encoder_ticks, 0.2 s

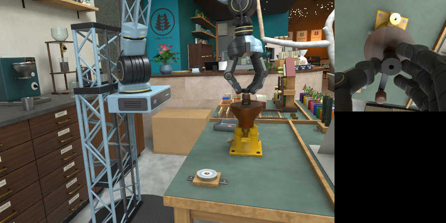R joints 46 15 29 118 -8 47 -22, 565 -193 229, 4 0 -100, 99 16 4, 28, tips 0 -25 176, 30 18 177, 0 26 179, -30 18 177. Torso joints 480. Camera 544 -1109 349, -28 94 -21, 96 27 -6
2577,2214,2373,3393,1953,2580,1793,28,0,-25,176,30,18,177,0,26,179,-30,18,177,480

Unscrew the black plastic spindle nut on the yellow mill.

2620,2224,2417,3387,1952,2591,1548,13,0,-12,171,30,15,176,0,14,175,-30,15,176,480
